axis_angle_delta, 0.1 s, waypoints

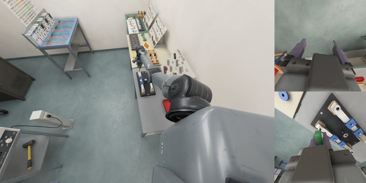R 313 -807 1001, 0 -1 -100, -94 35 0, 20. L 579 275 1051, 0 0 -100, 0 -100 0, 94. Base. Head -77 60. Camera 175 -65 1754, 11 -49 -87, -98 -22 0

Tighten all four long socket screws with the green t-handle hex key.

right position: 0.0 0.0 0.4; rotation: 0.03 -0.02 1.00 1.0; gripper: 1.1
base: 0.0 0.1 0.0
head: 0.1 0.0
